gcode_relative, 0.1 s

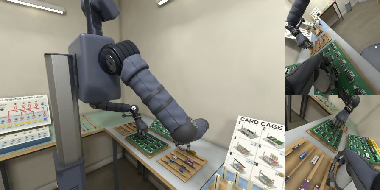R 462 -227 27, 0 0 -100, -2 100 0, 15, tips 17 26 107, 17 66 108, 6 45 63, -10 43 56, -22 41 51. L 357 53 22, 0 0 -100, -1 100 0, 7, tips 18 -31 105, 18 -62 107, 6 -43 72, -10 -41 63, -21 -39 57. Base. Camera -169 -650 506, 60 78 -18, 79 -61 0

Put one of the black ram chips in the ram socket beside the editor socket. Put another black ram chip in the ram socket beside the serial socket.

T1 G91 G1 X0.0 Y0.0 Z0.0 A0.0 B0.0 C0.0 S0.0
T2 G91 G1 X0.0 Y0.0 Z0.0 A0.0 B0.0 C0.0 S5.9
